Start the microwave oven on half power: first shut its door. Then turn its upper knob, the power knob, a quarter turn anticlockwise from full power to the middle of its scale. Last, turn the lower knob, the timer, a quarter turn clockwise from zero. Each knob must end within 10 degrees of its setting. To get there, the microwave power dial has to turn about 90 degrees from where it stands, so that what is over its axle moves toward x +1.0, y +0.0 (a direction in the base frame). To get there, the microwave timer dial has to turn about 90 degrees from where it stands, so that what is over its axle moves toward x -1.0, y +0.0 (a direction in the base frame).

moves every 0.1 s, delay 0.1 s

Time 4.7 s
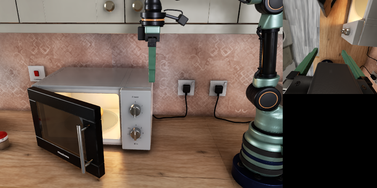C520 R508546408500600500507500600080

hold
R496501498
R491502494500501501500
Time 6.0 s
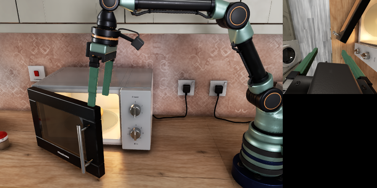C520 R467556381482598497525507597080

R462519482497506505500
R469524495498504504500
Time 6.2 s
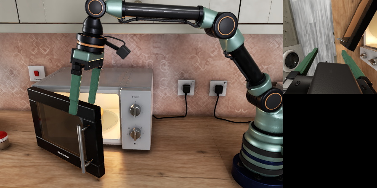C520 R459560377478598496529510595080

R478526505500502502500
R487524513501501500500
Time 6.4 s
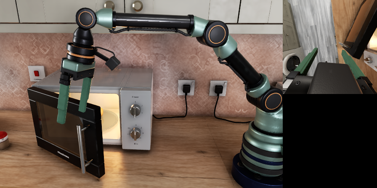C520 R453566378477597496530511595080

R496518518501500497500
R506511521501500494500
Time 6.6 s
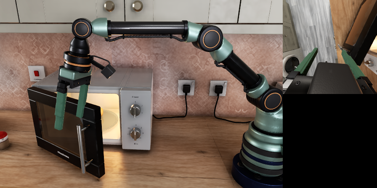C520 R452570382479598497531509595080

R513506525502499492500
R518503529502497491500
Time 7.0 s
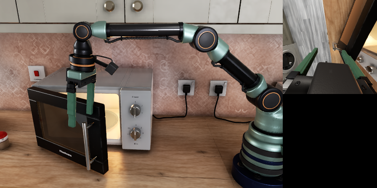C520 R459572394492600500528503596080

R520501533501493493500
R517501534500493495500
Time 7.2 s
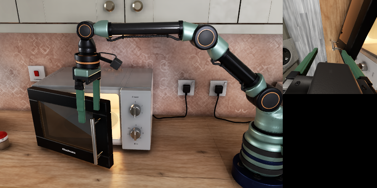C520 R464572401497600500523501597080

R515500533500494497500
R513500531500494499500
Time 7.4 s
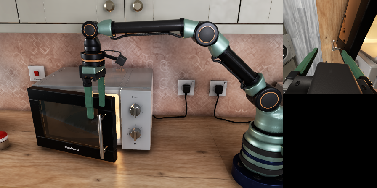C520 R467572409500600500518500598080

R510500527500495500500
R507500522500496500500
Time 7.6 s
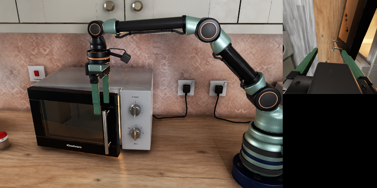C520 R469572415500600500514500599080

R505500518500496500500
R504500515500497499500
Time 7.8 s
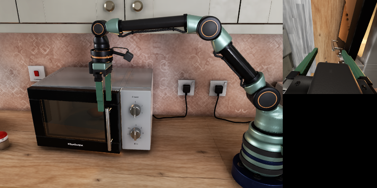C520 R470572419499600500511500599080

R506501512500498499500
R509502509500498500500
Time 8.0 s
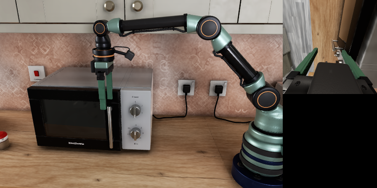C520 R471572422500600500509500600080

R516502502
R524503493
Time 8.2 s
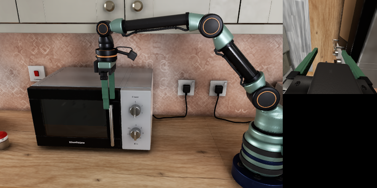C520 R475573423500600500508500600080

R529504487
R530505486
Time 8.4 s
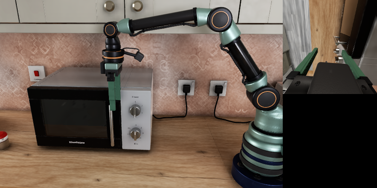C520 R481574420500600500508500600080

R525504489
R518503493
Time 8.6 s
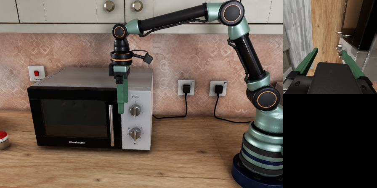C520 R487575418499600500508500600080

R510502496500499499500
hold
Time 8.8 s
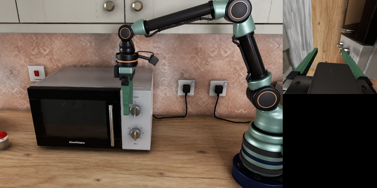C520 R489575417500600500508500600080

hold
R501500500500500500500
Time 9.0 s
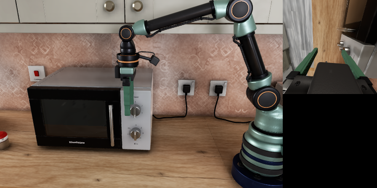C520 R489575417500600500507500600080

R505500500
R510501500
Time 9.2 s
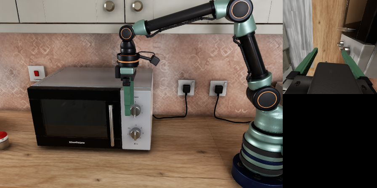C520 R490575417500600500507500600080

R515503501
R517504501
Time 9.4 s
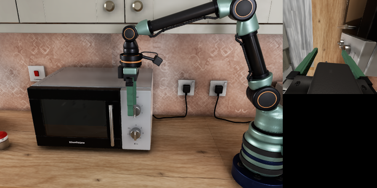C520 R494576417500600500507500600080

R513507500
R506510500
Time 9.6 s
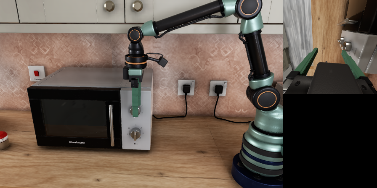C520 R497577417500600500507500600080

R500510501
R496507501
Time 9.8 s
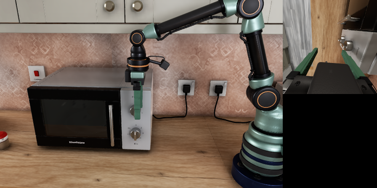C520 R497580417500600500507500600080

R494503500
R493501500
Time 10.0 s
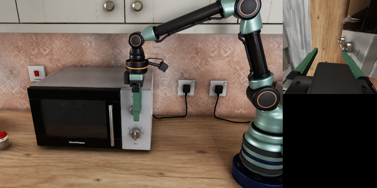C520 R496580417500600500507500600080

R492501501
R493502501
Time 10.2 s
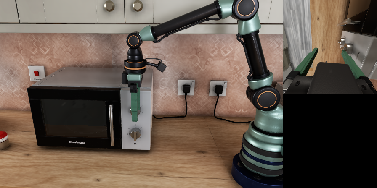C520 R494581417500600500507500600080

R494504500
R495505500
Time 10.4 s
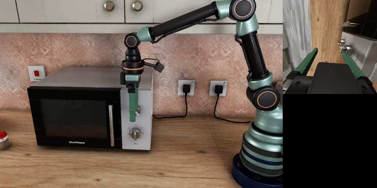C520 R493581417500600500507500600080

R497505500
R499504500
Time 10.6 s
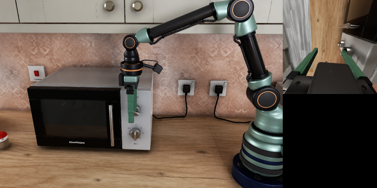C520 R492582417500600500507500600080

R500501497
R500498494
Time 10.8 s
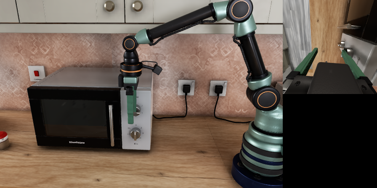C520 R492583417500600500507500600080

R498498488500500503500
R497501484501500507500
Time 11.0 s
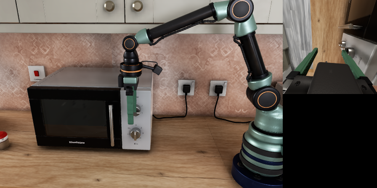C520 R492582414498600500507500600080

R496508487501500512500
R496515493501500516500
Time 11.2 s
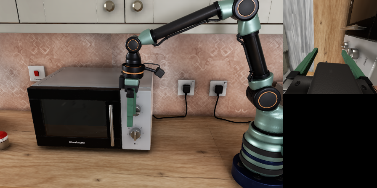C520 R491584411490599501507500600080

R496519498502500518500
R496521501502500518500
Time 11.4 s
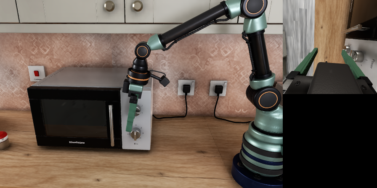C520 R490588411476597502507500600080

R497521502502500518500
R497520503502500519500
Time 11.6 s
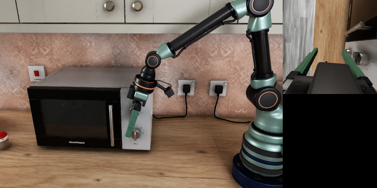C520 R489593411463593503507499600080

R496519503502501519500
R496519503502501518500
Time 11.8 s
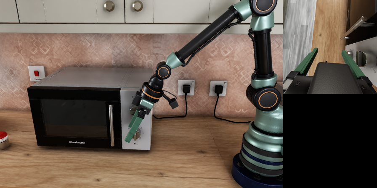C520 R488598412450586505508499600080

R498516502502500515500
R498511502502500511500
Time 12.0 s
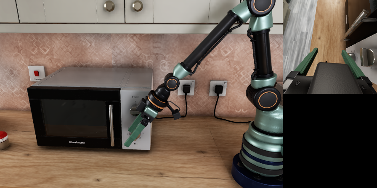C520 R488601412440580506508499600080

R499505501
R500501500500500502500
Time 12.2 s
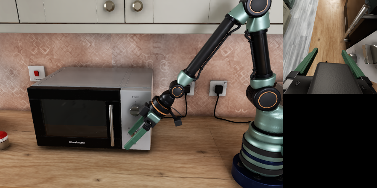C520 R488603413436577506508499600080

hold
hold
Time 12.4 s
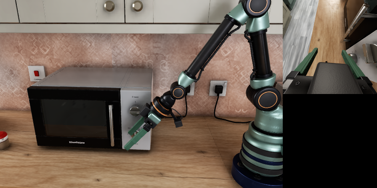C520 R488603413436576506508499600080

R499500504500500499500
R499500507501501499500
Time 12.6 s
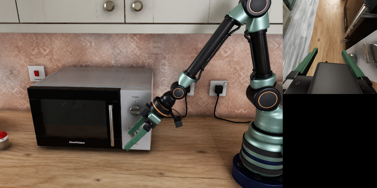C520 R488603413436577507508498600080

R500501509
R500501510501501499500
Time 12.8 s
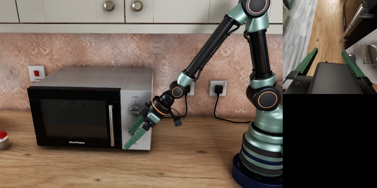C520 R487603415436577508509498600080

R502500508
R504500505501500500500
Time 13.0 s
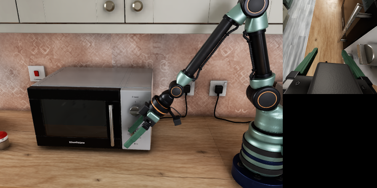C520 R488603417437577509510497599080

R506500503
R507500501
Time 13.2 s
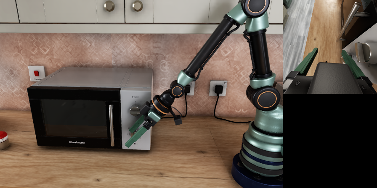C520 R489603417437577509510496599079

R508501500
R509502500
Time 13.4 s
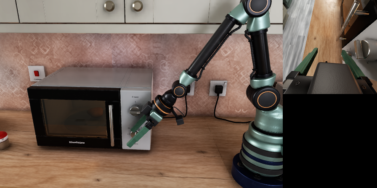C520 R490603417436577509509496599080

R509503500
R508504500
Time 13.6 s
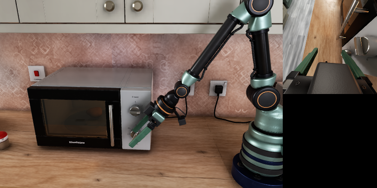C520 R492603417436577509509496599079

R506504500
R505505500
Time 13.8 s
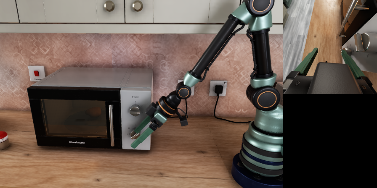C520 R494604417436577509509496599080

R504505500
hold
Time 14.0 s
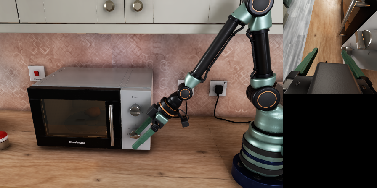C520 R494605417436577509509496599080

R501502501
hold
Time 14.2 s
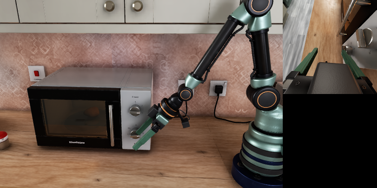C520 R495606417437577509510496599079

hold
hold
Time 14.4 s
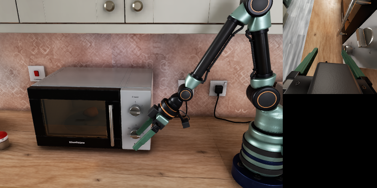C520 R495606417437577509510496599079

hold
hold
